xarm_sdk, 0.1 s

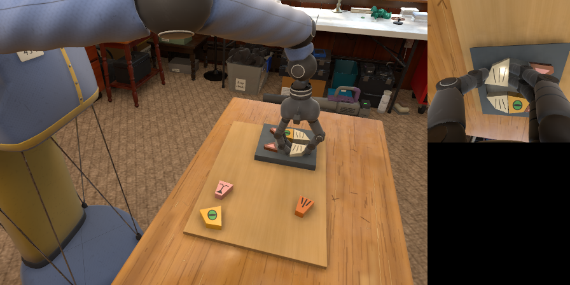R 864 168 821, 12 -1 -99, -99 11 -12, 39, tips 0 -31 176, 15 29 178, -15 31 178. Base. Camera 832 -646 1393, -24 78 -58, 96 29 0
arm.set_servo_cartesian([864.2, 167.9, 821.5, -173.2, 0.1, -96.1])
arm.set_gripper_position(215)
arm.move_thumb(0.0, -31.4, 176.0)
arm.move_index(15.2, 28.8, 177.5)
arm.move_middle(-15.2, 30.6, 177.5)
base.move(0.0, 0.0, 0.0)

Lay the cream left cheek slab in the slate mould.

arm.set_servo_cartesian([863.9, 167.7, 821.5, -173.2, 0.1, -96.1])
arm.set_gripper_position(134)
arm.move_thumb(0.0, -27.5, 175.0)
arm.move_index(15.2, 25.7, 176.5)
arm.move_middle(-15.2, 26.5, 176.5)
